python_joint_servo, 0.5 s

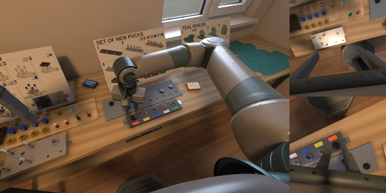R joints 83 26 -90 124 -97 91 123, 459 -59 810, 0 0 -100, 44 90 0, 36. L joints 109 63 -80 136 116 -102 77, 388 296 1015, 0 0 -100, 0 -100 0, 128. Torso joints 598. Camera 129 -22 1320, 62 -19 -76, -29 -96 0
right.servo_j([1.455, 0.453, -1.566, 2.156, -1.688, 1.591, 2.155])
right.gripper.move(0.036)
left.servo_j([1.904, 1.097, -1.398, 2.373, 2.020, -1.778, 1.337])
left.gripper.move(0.128)
torso.move(0.598)

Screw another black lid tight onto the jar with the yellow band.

right.servo_j([1.507, 0.359, -1.585, 1.949, -1.643, 1.556, 0.997])
right.gripper.move(0.039)
left.servo_j([1.908, 1.095, -1.396, 2.370, 2.025, -1.780, 1.337])
torso.move(0.596)
